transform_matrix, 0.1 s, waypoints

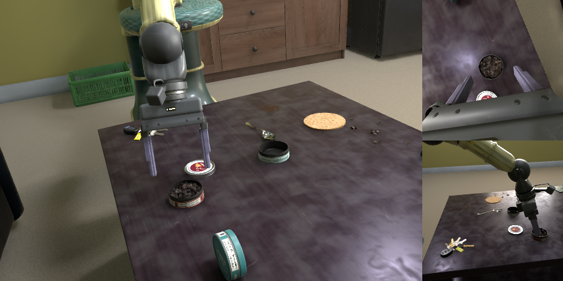R 793 -97 63, 32 -5 -95, -13 -99 0, 90. Camera 1437 -159 419, -88 17 -44, 24 96 -11
matrix: 0.938 -0.134 0.319 0.793 -0.126 -0.991 -0.045 -0.097 0.322 0.002 -0.947 0.063; gripper: 0.090

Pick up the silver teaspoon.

matrix: 0.941 -0.134 0.309 0.808 -0.127 -0.991 -0.042 -0.096 0.312 0.000 -0.950 0.028
